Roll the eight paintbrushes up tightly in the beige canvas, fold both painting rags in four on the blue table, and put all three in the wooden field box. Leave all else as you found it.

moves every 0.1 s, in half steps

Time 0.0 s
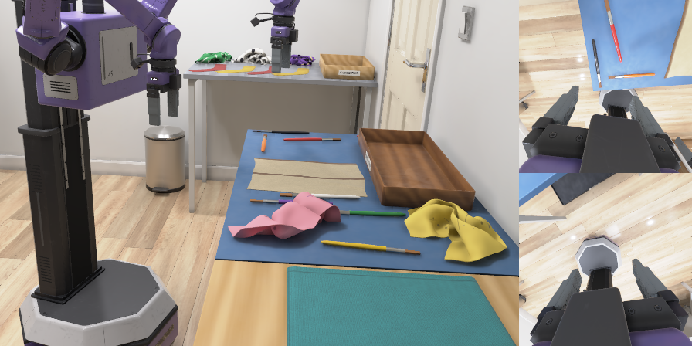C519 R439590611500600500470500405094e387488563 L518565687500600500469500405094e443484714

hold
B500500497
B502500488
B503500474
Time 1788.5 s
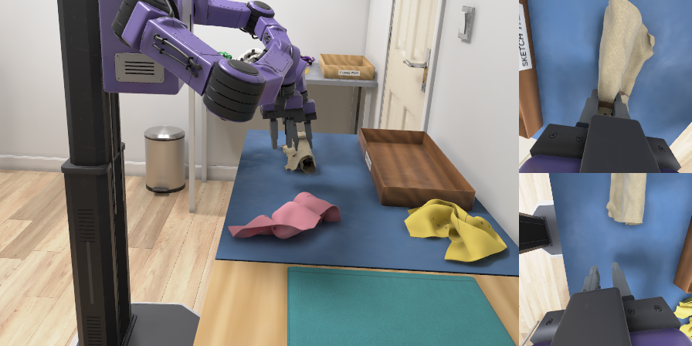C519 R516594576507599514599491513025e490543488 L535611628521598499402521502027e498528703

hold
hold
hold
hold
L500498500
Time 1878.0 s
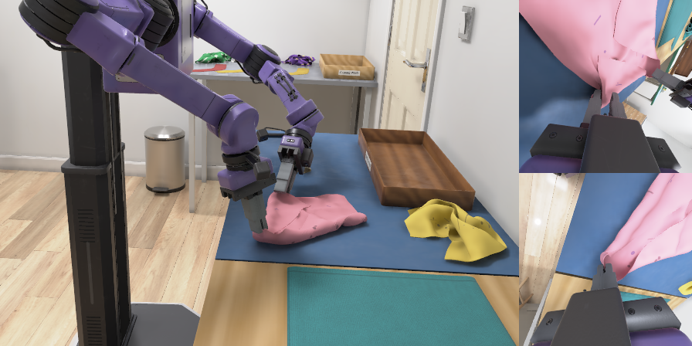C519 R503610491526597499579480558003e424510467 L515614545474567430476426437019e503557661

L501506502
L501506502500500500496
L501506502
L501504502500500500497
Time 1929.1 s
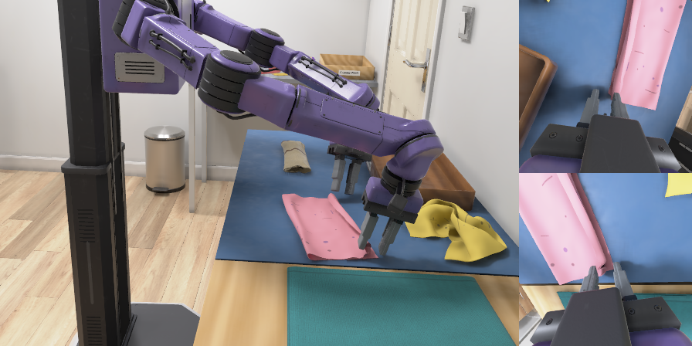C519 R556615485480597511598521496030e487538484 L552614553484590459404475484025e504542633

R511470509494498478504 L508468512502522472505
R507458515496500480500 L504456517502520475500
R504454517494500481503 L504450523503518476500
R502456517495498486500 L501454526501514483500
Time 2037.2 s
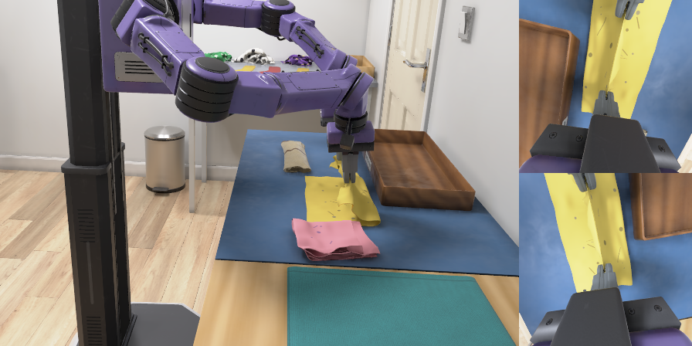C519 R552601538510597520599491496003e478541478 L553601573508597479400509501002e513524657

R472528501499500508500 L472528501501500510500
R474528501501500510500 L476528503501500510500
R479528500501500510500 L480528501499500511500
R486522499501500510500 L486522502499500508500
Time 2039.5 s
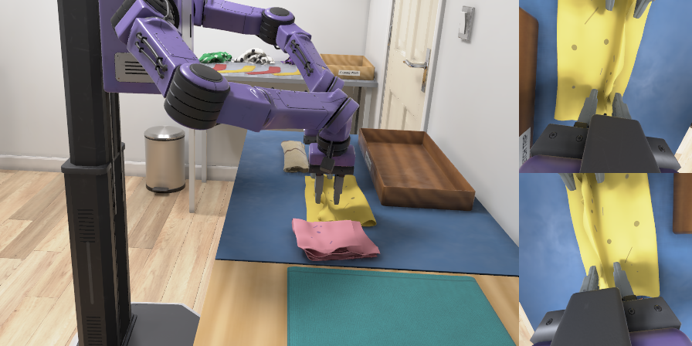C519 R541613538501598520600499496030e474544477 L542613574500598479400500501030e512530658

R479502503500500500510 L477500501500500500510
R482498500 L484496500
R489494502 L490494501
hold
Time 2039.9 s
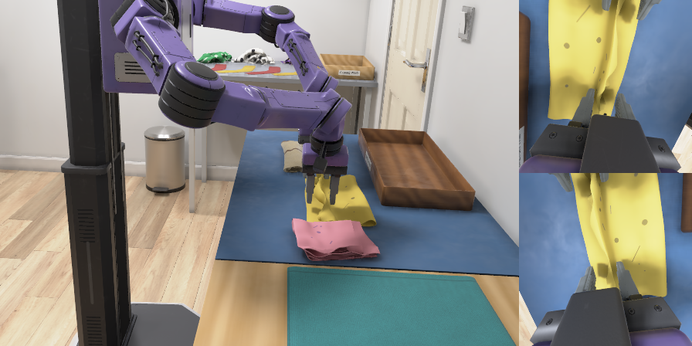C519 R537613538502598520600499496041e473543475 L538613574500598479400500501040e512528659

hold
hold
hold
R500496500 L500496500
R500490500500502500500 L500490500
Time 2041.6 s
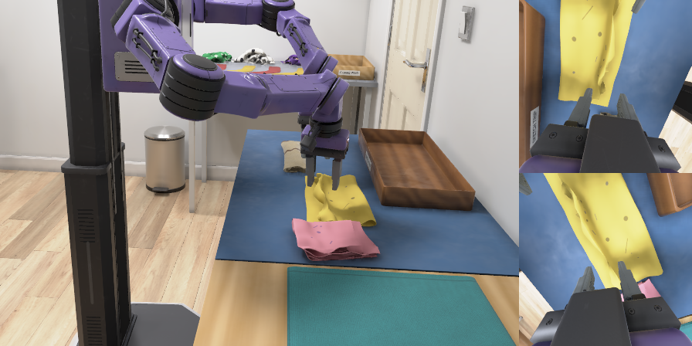C519 R538605539506598517595500469046e473539475 L538602579500598481400500501047e513521665

R507500508497526503500 L498492525503500500500
R508498506497526503500 L500492527503500500500
R509498508496526501500 L497494527503502500500
R509496508496526501500 L497492530503502500500
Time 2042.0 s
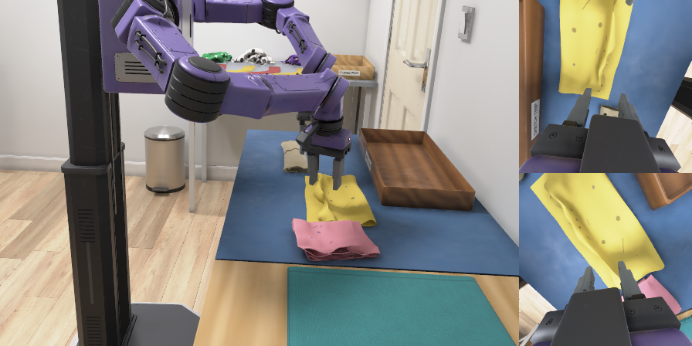C519 R540605540507599513588500452046e475540476 L537601584500598483400500502050e512520669

R508498509496526501500 L497492530503502500500
R508498509496526501503 L498494528503500500504
R508500509496526501500 L498496528503500500500
R511498509497524503500 L497496527503500500500
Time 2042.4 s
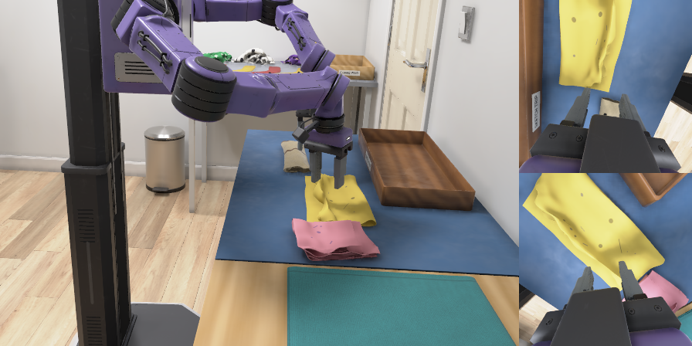C519 R541604542508599510581500441049e477541477 L537600588500599484400500502054e512518672

R509500508497524503500 L498496525504500499500
R508498509497526503500e512508511 L498496523
R508500509498526501500 L500498521503500500500
R506500510498526501500 L499498520503500500500
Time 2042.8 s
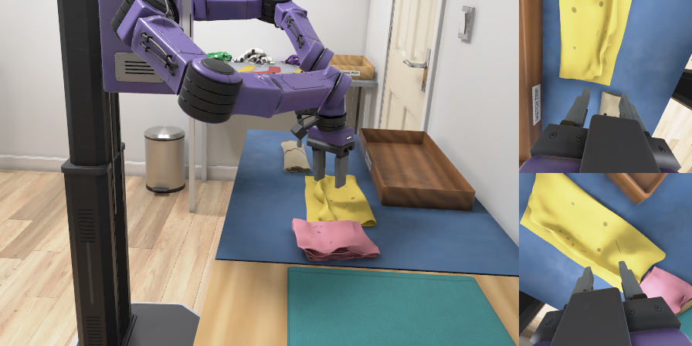C519 R543604543508599507570500428049e480542479 L536599593500599486400501502054e511516675

R508502509498526501500 L499498520
R508502512498526504500 L497496518503502500503e498500510
R508502512498526504500 L499496520e498502510
R508502512498526504500 L499498517503500500500e498502510
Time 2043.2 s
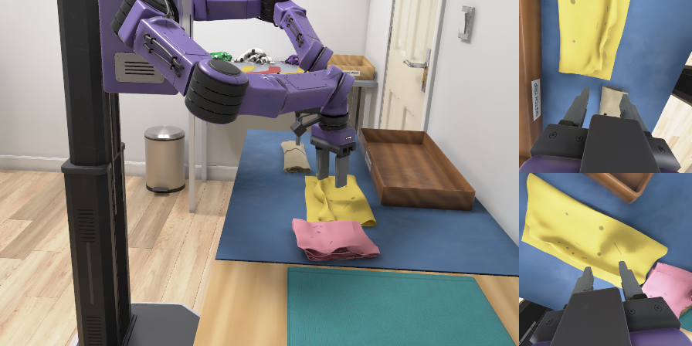C519 R544605545507600505559500420049e482542481 L536599595500599487400500503057e511516677

R508504512500524503500 L500498518503500500500
R508504512498524501500 L499498517
R508506512498526501500 L499498517503500500500
R506506513498526504500 L499498517
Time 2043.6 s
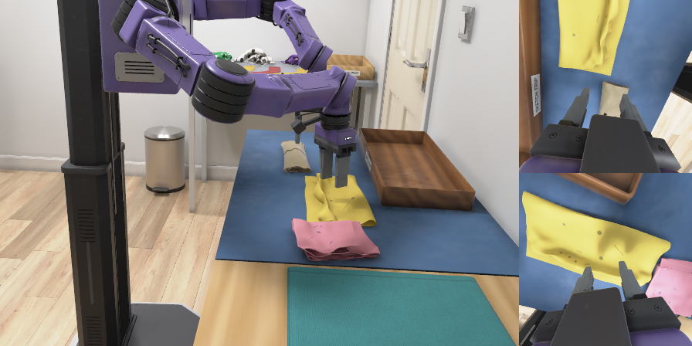C519 R545605547506600504547500412049e485542484 L536598598500599488400500503057e510515679

R506506513498526504500 L499498517503500500500
R507508515500526503500e514510517 L499500517503500500500
R507508515498526501500e516510518 L499498514503500500500
R507508515500526503500e514510517 L499498514
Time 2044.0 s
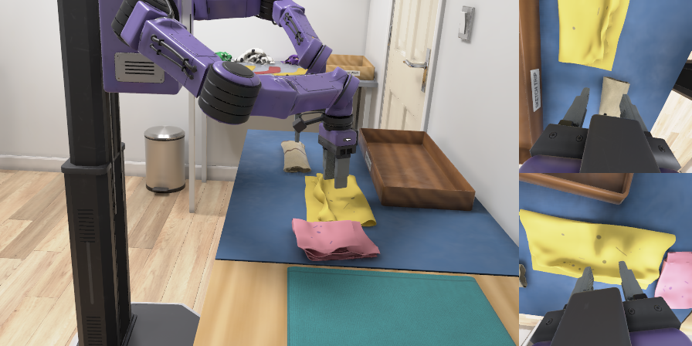C519 R546607549504600502533501405049e488544486 L536598601500599490400500503057e510515681

R507508515500526503500e516506518 L499498514503500500500
R507508515500524503500e514506517 L499500514
R509508516498524504500 L499500514503500500500
R507510515497524503500 L501500513503500500503
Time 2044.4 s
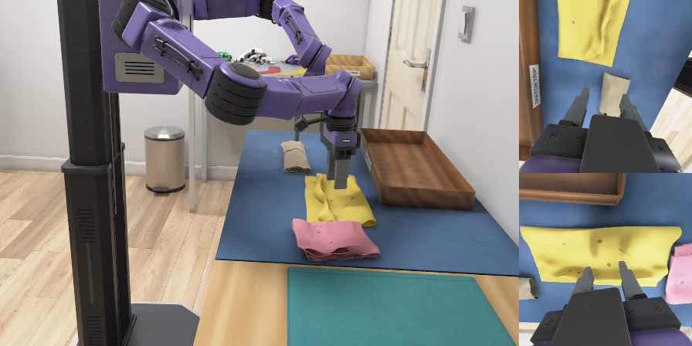C519 R548608552502600501516501401049e490545489 L536598604500600491400500503057e509514682

R507510518497526503500 L501498513
R507512518500526503500 L501498513503500500500
R506510516500522503500 L499498511
R505506512500516503500 L499500508
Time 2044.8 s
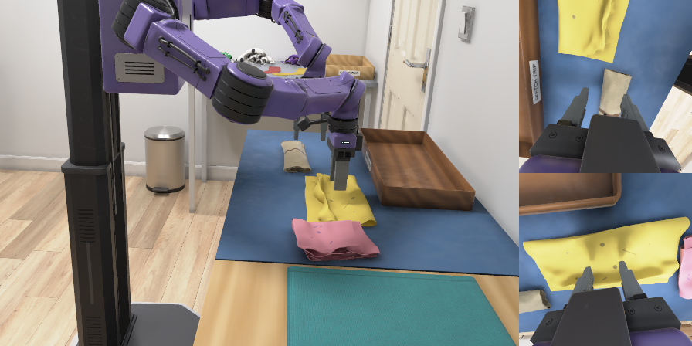C519 R549610555501600500502500400049e493545492 L536598606500600493400500503060e509513683

R502502506500510500500
hold
hold
R500500500
hold
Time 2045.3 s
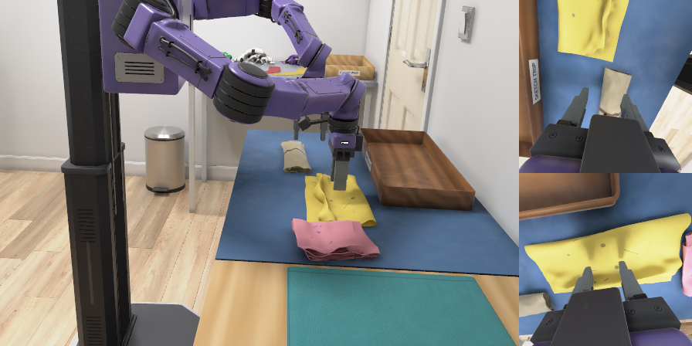C519 R549610555501600500499500400049e494545493 L536598606500600493400500503060e509513684

hold
R500508500
R500516500500502500500e495514504
R500526497500504500500
R500528497500504500500
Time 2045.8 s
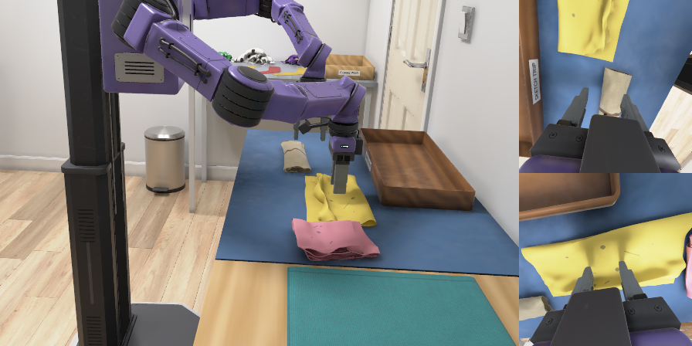C519 R550612555501600500498500400049e493546494 L536598606500600493400500503060e509513684

R500528497500504500500
R500526500500504500500
R500522500
R498518501
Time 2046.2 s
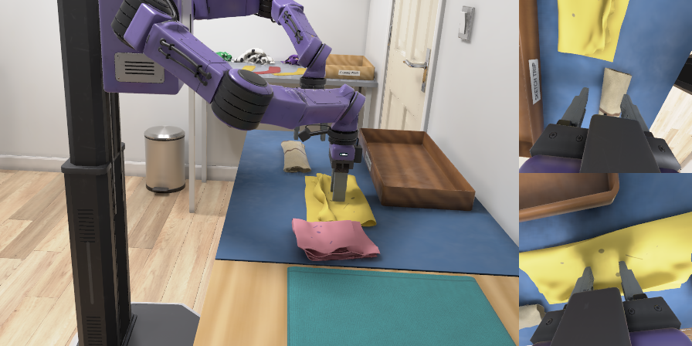C519 R550618555500600500496500400049e493548494 L536598606500600493400500503060e509513684

R500512500
R500508500
R500504500500500500497
hold
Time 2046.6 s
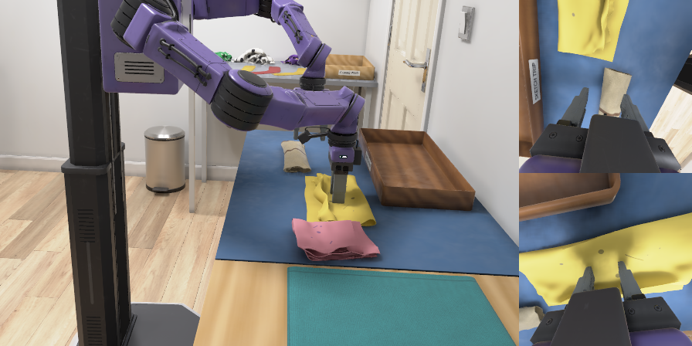C519 R550618555501600500496500400046e493548495 L536598606500600493400500503060e509513684

L500500500
hold
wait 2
R500504500500500500503
hold
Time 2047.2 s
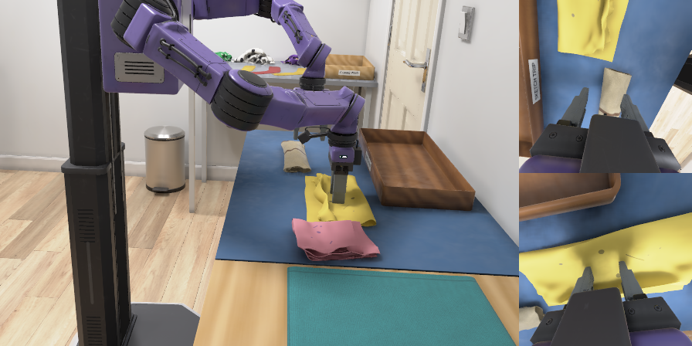C519 R550618555501600500496500400049e493548495 L536598606500600493400500503060e509513684

R500504500500500500497
hold
hold
hold
R502504499500500500496
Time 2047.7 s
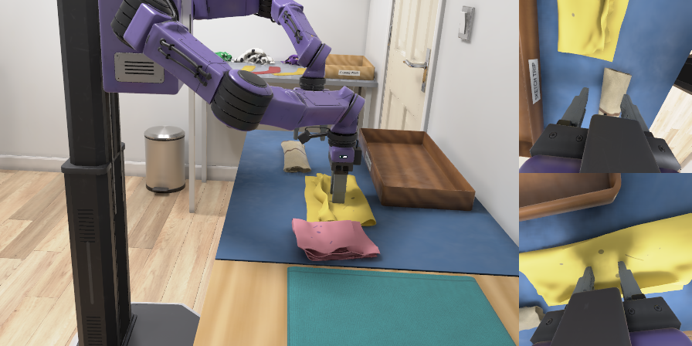C519 R550618555501600500496500400042e493549495 L536598606500600493400500503060e509513684

hold
R500504497500500500496
hold
R499504498500500500497
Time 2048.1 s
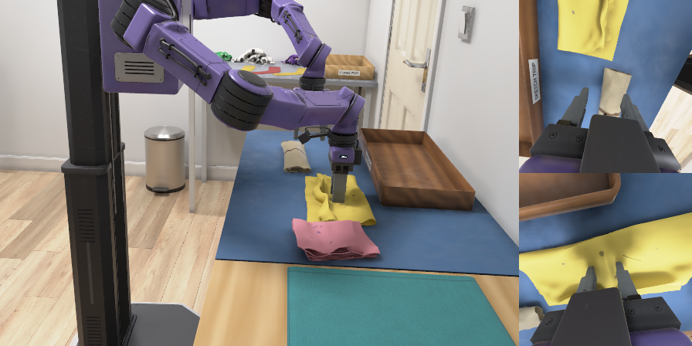C519 R550618555501600500496500400035e493548495 L536598606500600493400500503060e509513684

R500504500
R500504500500500500496
hold
R500504500500500500497
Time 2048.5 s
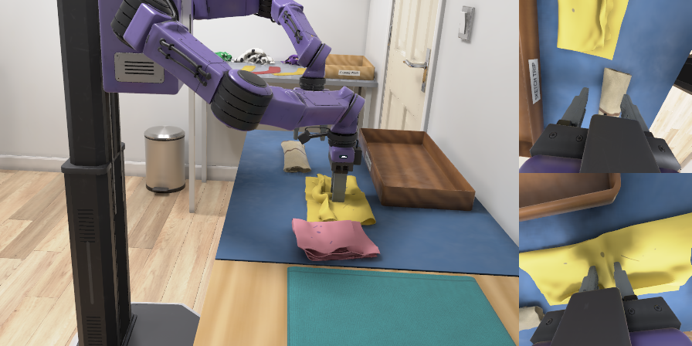C519 R550618555501600500496500400029e493548495 L536598606500600493400500503060e509513684

hold
R499504498498500501496
hold
R499504498498500501497
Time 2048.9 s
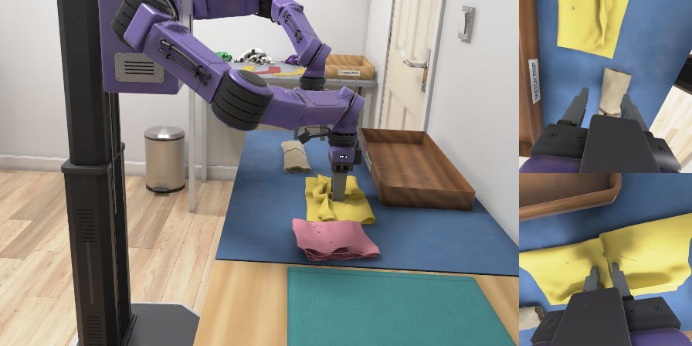C519 R550618555501600500496500400022e493548495 L536598606500600493400500503060e509513684

hold
R500504500500502500496
hold
hold
hold
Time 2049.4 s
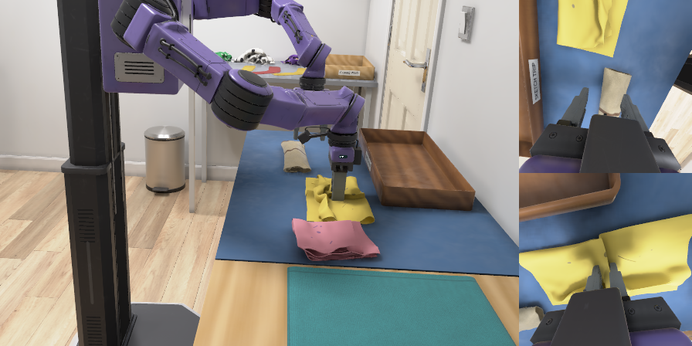C519 R550618555501600500495500400018e493548495 L536598606500600493400500503060e509513684

R499504498500500500496
hold
R499504498500500500497
hold
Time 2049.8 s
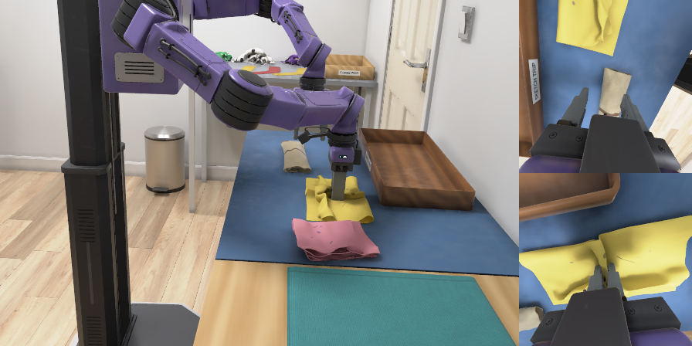C519 R550618555501600500495500400012e493548495 L536598606500600493400500503060e509513684

R500504500500500500497
hold
R500504500498500501497
hold
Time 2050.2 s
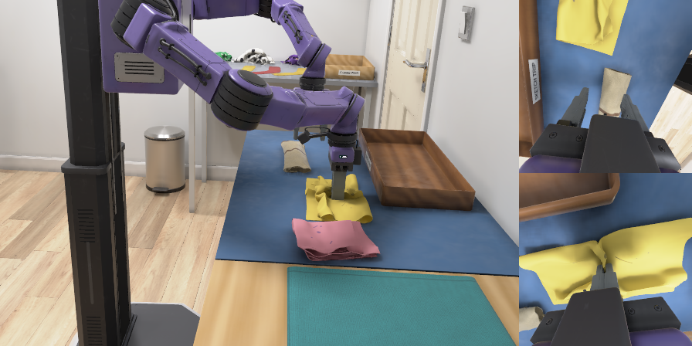C519 R550618555501600500496500400004e493548495 L536598606500600493400500503060e509513684

R500504500500500500504
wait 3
R500500500
hold
hold
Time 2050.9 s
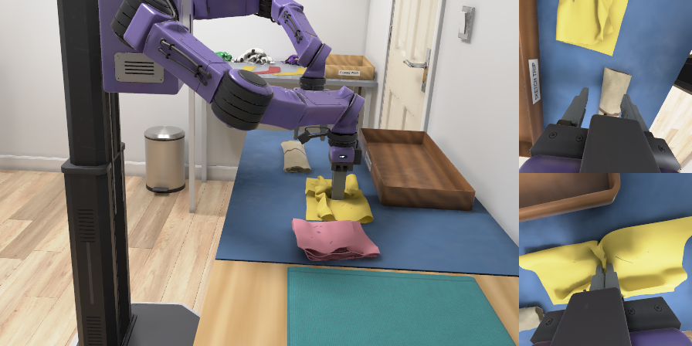C519 R550618555501600500496500400006e493548495 L536598606500600493400500503060e509513684

hold
hold
R500502500500500500497
R502502499500500503500
hold
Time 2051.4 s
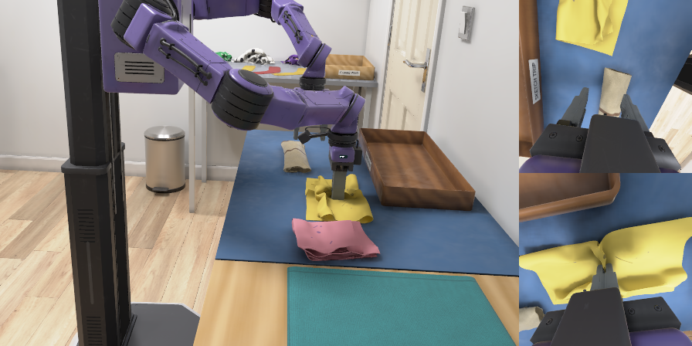C519 R550618555500600500496500400004e493548495 L536598606500600493400500503060e509513684

hold
R500498500
R500492500500500500505
R500486500
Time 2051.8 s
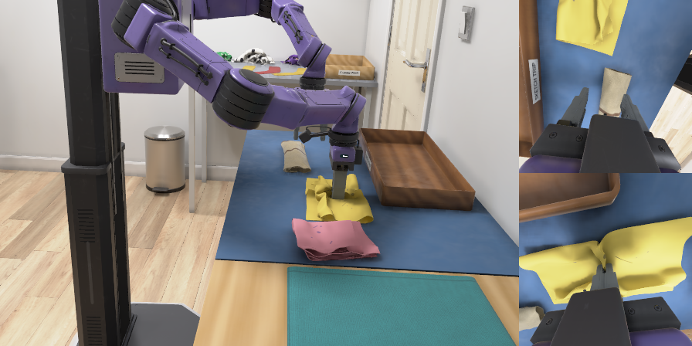C519 R550618555500600500496500400004e493548495 L536598606500600493400500503060e509513684

R500478500
R500468500
R500460500
R500454500e501484492
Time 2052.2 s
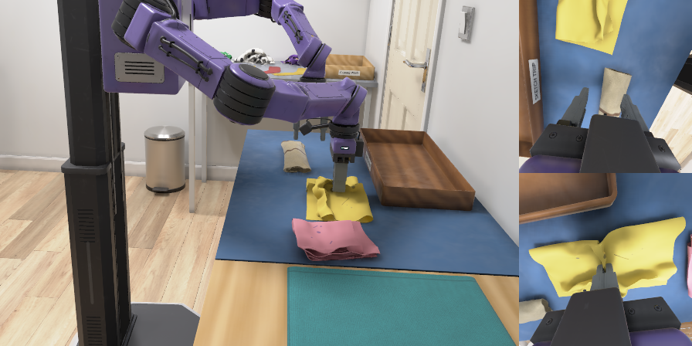C519 R550612555500600500496500400004e494546494 L536598606500600493400500503060e509513684

R500450500e501484492
R500448500e502482493
R500448500e505478493
R500450500e505476493
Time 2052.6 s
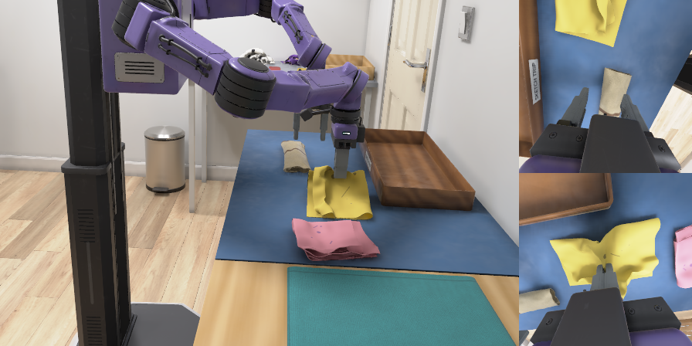C519 R550605555500600500496500400004e494542493 L536598606500600493400500503060e509513684

R498452501e503480495
R500460500
R500468500
R500482500
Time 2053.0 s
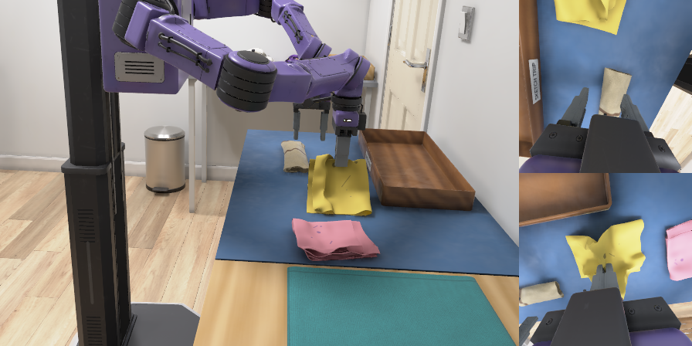C519 R550597555500600500496500400004e495539492 L536598606500600493400500503060e509513684

hold
hold
hold
hold
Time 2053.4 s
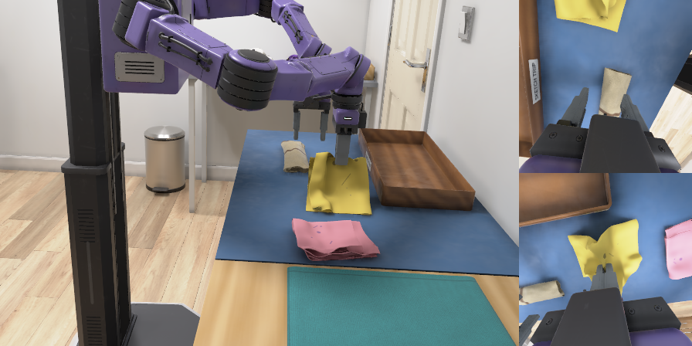C519 R550597555500600500496500400004e495539492 L536598606500600493400500503060e509513684

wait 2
R500492500
R500484500
R498472501
R498466504
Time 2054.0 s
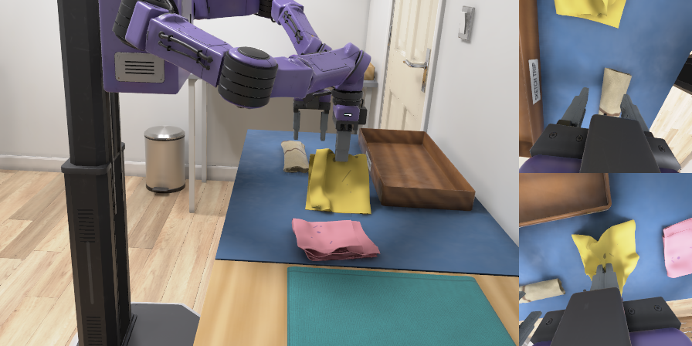C519 R550594555500600500496500400004e495538492 L536598606500600493400500503060e509513684

R498458507
R498458510e506486500
R498458513
R497462521
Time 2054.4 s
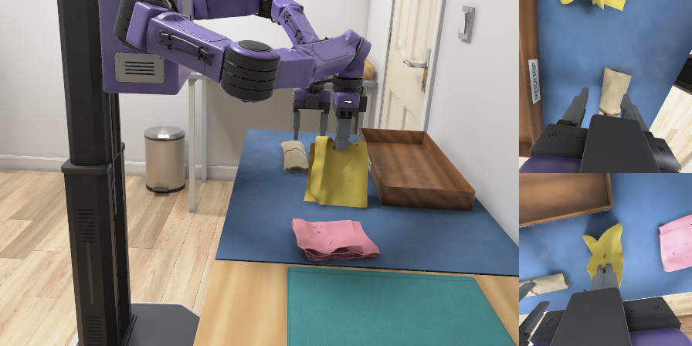C519 R550588556500600500496500400004e496535492 L536598606500600493400500503060e509513684

R497466527
R498472531
R497480530
R498486523
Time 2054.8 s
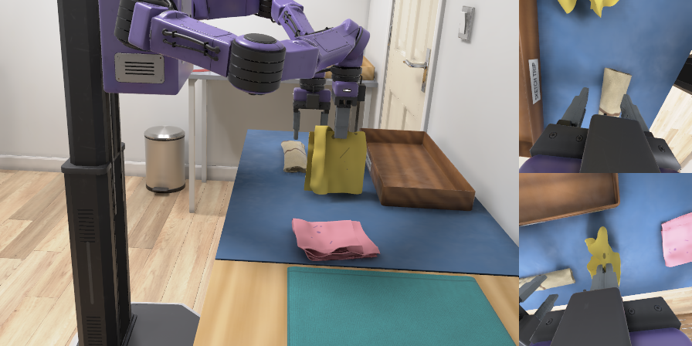C519 R549582562500600499496499400004e499532494 L536598606500600493400500503060e509513684

R499492514
hold
hold
hold
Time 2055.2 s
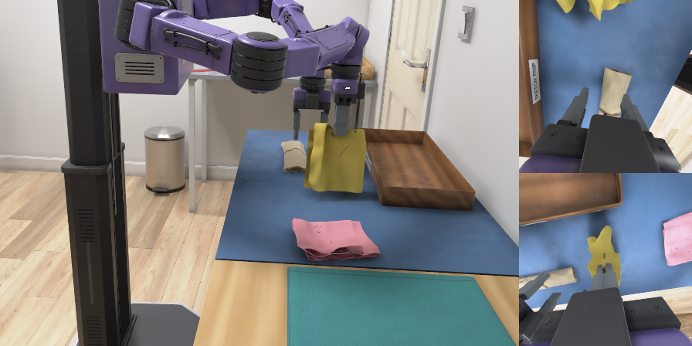C519 R549582563500600500496500400004e500531495 L536598606500600493400500503060e509513684

hold
hold
hold
hold
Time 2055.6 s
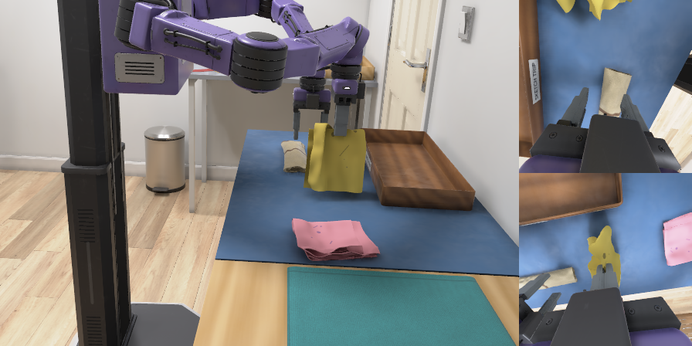C519 R549582563500600500496500400004e500531495 L536598606500600493400500503060e509513684

hold
hold
hold
hold
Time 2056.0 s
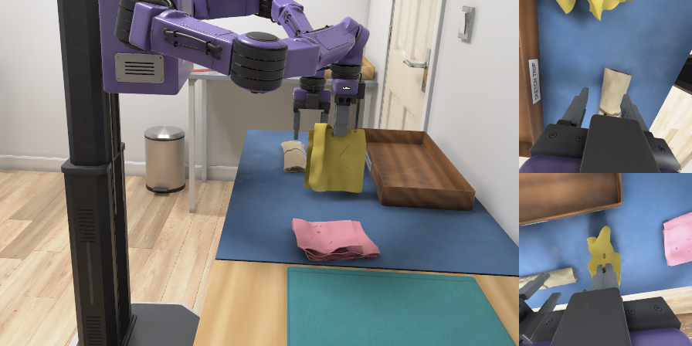C519 R549582563500600500496500400004e500531495 L536598606500600493400500503060e509513684

hold
hold
hold
L497498503
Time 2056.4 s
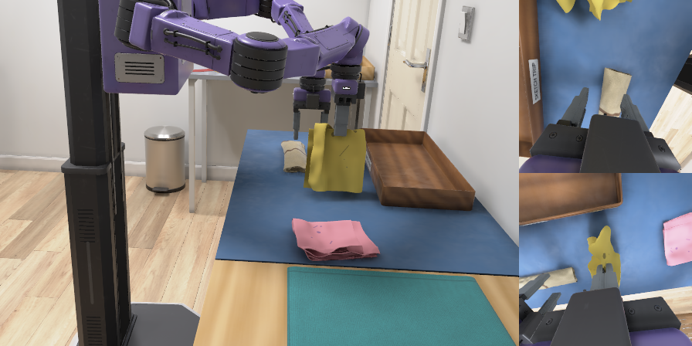C519 R549582563500600500496500400004e500531495 L536598606500600493400500503060e509513684

L494496508
L485492516
L480488523502502499500
L476482524503506495500
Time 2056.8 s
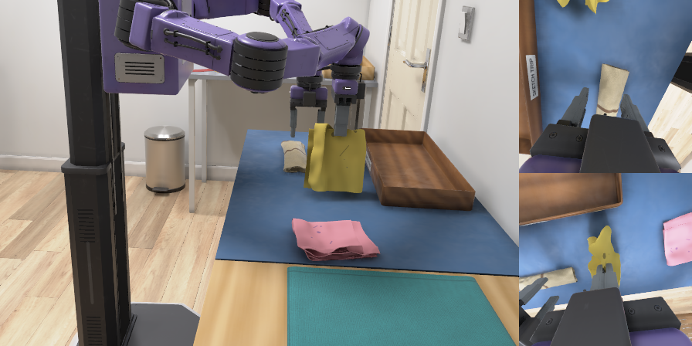C519 R549582563500600500496500400004e500531495 L533596609500600493400501503060e508512686

L476480521506510492500
L482482513509516486500
L488484505512522484500
L493486501515526481500
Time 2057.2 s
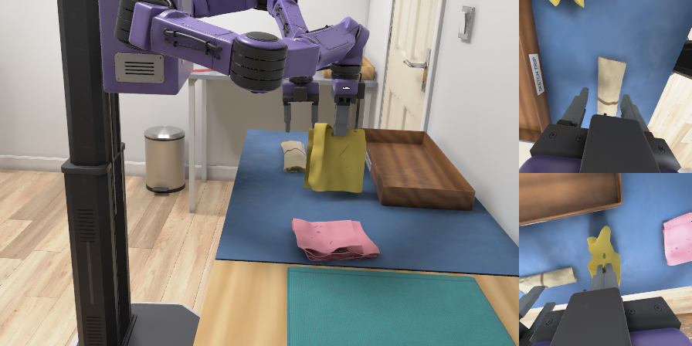C519 R549582563500600500496500400004e500531495 L530593611508600498401508513060e506508688

L495486497518528479497e506480476
L495486497517528477500
L496484495517528477500
L493486495517528477500
